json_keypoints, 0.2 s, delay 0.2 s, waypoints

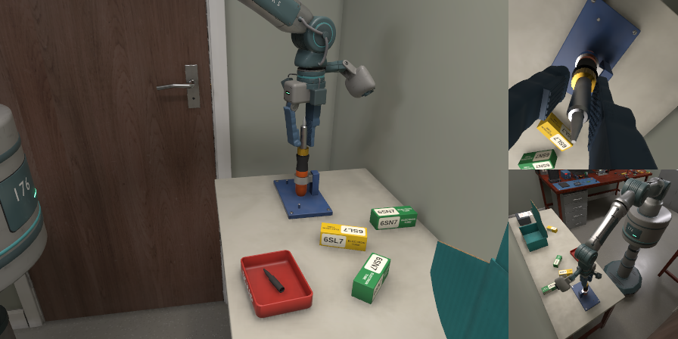R 760 134 161, 0 -1 -100, 98 19 -1, 26. Camera 422 -656 478, 22 88 -42, 97 -25 -1
{"arm": {"points": [760.2, 135.3, 280.8, 737.0, 129.7, 160.9, 782.3, 138.4, 160.6]}}

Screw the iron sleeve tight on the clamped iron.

{"arm": {"points": [752.8, 143.5, 280.9, 742.8, 121.7, 161.1, 762.5, 163.4, 160.7]}}
